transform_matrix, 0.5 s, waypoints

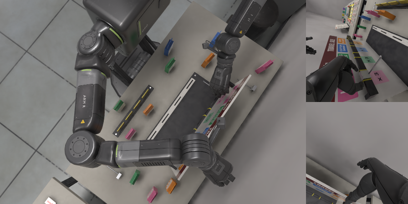R 540 -290 471, 0 0 -100, 100 0 0, 96, tips 15 -12 123, 21 106 124, 4 106 125, -13 107 122, -28 104 102. L 457 -8 252, 60 -1 -80, 0 100 -2, 21, tips 15 -21 124, 15 -73 125, 6 -43 70, -10 -41 62, -22 -40 55. Base. Camera 325 -340 1302, -8 11 -99, 81 59 0
right matrix: 0.000 1.000 -0.003 0.540 1.000 0.000 0.002 -0.290 0.002 -0.003 -1.000 0.471; gripper: 0.096; thumb: 0.015 -0.012 0.123; index: 0.021 0.106 0.124; middle: 0.004 0.106 0.125; ring: -0.013 0.107 0.122; little: -0.028 0.104 0.102
left matrix: -0.798 0.000 0.603 0.457 -0.009 1.000 -0.012 -0.008 -0.603 -0.015 -0.798 0.252; gripper: 0.021; thumb: 0.015 -0.021 0.124; index: 0.015 -0.073 0.125; middle: 0.006 -0.043 0.070; ring: -0.010 -0.041 0.062; little: -0.022 -0.040 0.055
base: 0.000 0.000 0.000

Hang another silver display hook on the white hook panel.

right matrix: 0.000 1.000 -0.003 0.540 1.000 0.000 0.001 -0.289 0.001 -0.003 -1.000 0.472
left matrix: -0.803 -0.008 0.596 0.429 -0.009 1.000 0.002 0.054 -0.596 -0.004 -0.803 0.260; gripper: 0.027; thumb: 0.015 -0.017 0.124; index: 0.015 -0.076 0.125; middle: 0.006 -0.043 0.072; ring: -0.010 -0.041 0.065; little: -0.021 -0.039 0.060
